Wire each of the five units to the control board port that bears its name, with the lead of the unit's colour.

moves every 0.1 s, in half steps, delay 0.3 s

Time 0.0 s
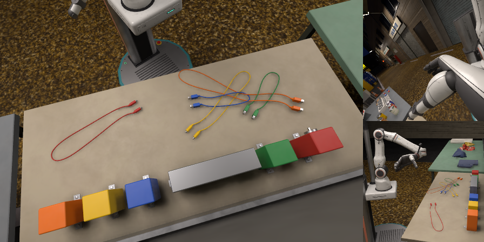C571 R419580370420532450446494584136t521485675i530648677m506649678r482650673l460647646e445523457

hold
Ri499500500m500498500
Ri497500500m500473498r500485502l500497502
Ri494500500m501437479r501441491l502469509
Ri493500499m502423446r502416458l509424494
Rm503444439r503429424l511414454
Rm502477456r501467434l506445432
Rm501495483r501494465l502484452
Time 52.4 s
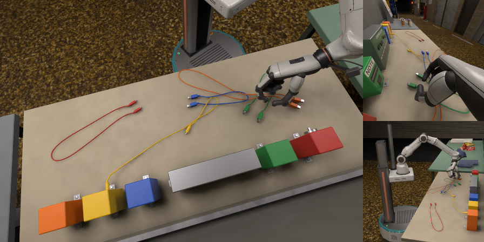C571 R581658321484587453406500533000t533558659i528587660m509562605r486557594l469555585e585553425

Rt501507501i500504504
Rt500503502i500503503
Rt500501502i500504503
Rt500500503i500504503
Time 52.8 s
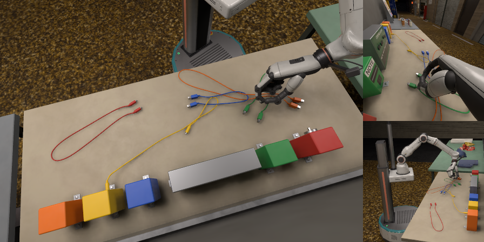C571 R581658321484587453406500533000t537581656i530597666m509562605r486557594l469555585e585553425

Rt500499503i500504503
R501500502501500502500t500498503i500504503
R506504494503500508500t500498503i500504503
R512508485504502514500i500505503
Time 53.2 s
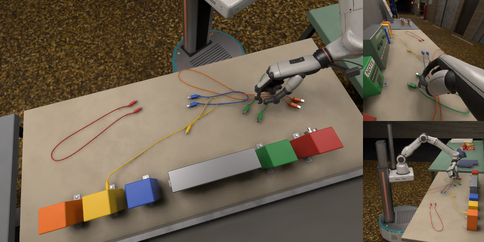C571 R581658321484587453406500533000t537582659i530602671m509562605r486557594l469555585e585553425

R518512480506502522500t499498502i500505502
R518516480510502527500t499499502i500506502
R517522478509502530500t499499502i500506502
R515526479508500528500t500498502i500505502
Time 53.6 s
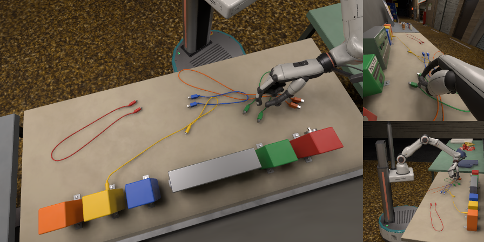C571 R583659318477586455406492533000t537580663i530608675m509562605r486557594l469555585e588558422

R506532482506500522500t500496504i500505502
R497536483504500514500t500495505i500504501
R495534489500500507500
R497524495
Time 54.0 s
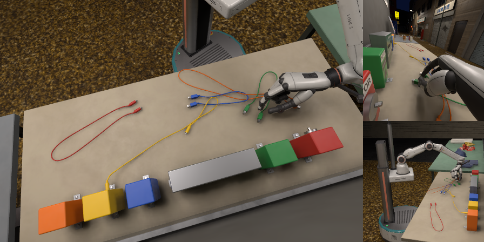C571 R585665314457583463411469533000t536577666i530616677m509562605r486557594l469555585e597580413

R499516498
R500510500
hold
Rt498496501
